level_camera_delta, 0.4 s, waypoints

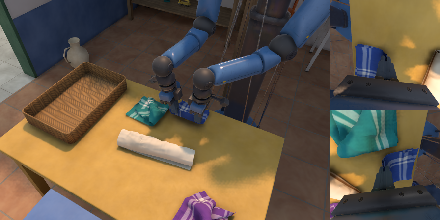R 58 756 723, 26 97 -4, 47 -9 88, 3. L 151 757 675, 4 100 8, -47 9 -88, 3. Base. Camera 810, 1 72 69, 100 -2 0

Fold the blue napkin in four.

R484519470506500497498 L483519469506500497498 B500500500
